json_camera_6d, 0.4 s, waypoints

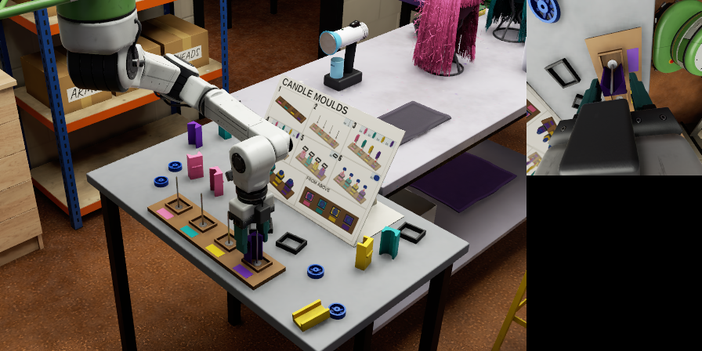R -26 149 1643, 0 84 54, -74 37 -57, 52. Base. Camera 1944, 0 -84 -54
{"arm": {"position": [-0.026, 0.149, 1.643], "rotation": [0.675, 0.402, -0.619, -0.738, 0.366, -0.567], "gripper": 0.052}, "base": [0.000, 0.000, 0.000]}

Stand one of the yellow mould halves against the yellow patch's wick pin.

{"arm": {"position": [-0.021, 0.123, 1.623], "rotation": [0.680, 0.399, -0.615, -0.733, 0.366, -0.573], "gripper": 0.052}, "base": [0.000, 0.000, 0.000]}
